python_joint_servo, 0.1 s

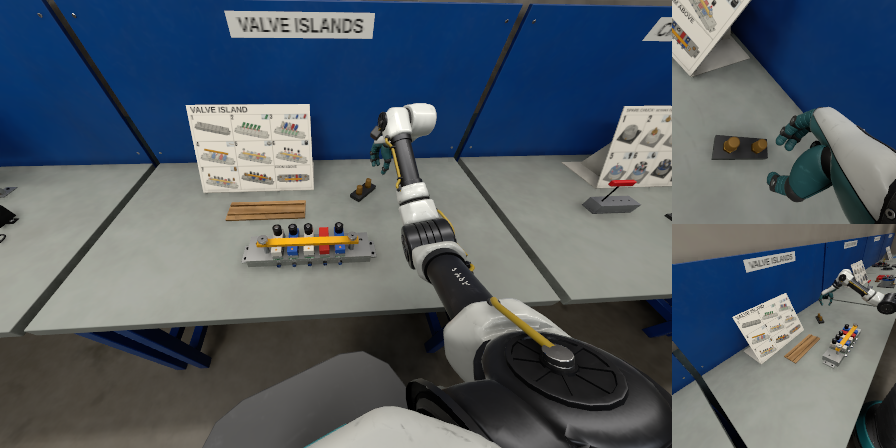R joints 53 26 71 24 -86 -6, 633 -437 134, -1 0 -100, 100 -5 -1, 37, tips 15 21 124, 24 72 125, 7 73 125, -10 40 66, -21 39 59. Torso joints 332. Base. Head -23 46. Camera 90 -36 571, 61 -27 -74, -39 -92 2
arm.servo_j([0.929, 0.454, 1.235, 0.412, -1.508, -0.103])
arm.gripper.move(0.037)
arm.move_thumb(0.015, 0.021, 0.124)
arm.move_index(0.024, 0.072, 0.125)
arm.move_middle(0.007, 0.073, 0.125)
arm.move_ring(-0.010, 0.040, 0.066)
arm.move_little(-0.021, 0.039, 0.059)
torso.move(0.332)
base.move(0.000, 0.000, 0.000)
head.move(-0.402, 0.795)

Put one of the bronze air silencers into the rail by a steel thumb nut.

arm.servo_j([1.043, 0.393, 0.969, 0.373, -1.361, -0.217])
arm.gripper.move(0.036)
arm.move_ring(-0.010, 0.040, 0.065)
